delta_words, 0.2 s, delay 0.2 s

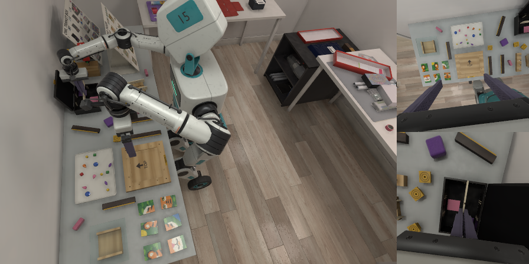R -575 1040 862, 0 100 0, -96 0 -27, 3. L -176 696 385, 0 100 0, -28 0 96, 128. Base. Camera 1121, 9 85 52, 99 -10 0

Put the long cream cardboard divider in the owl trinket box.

R right 3 down 6 away 5 tipaway 2 close 3
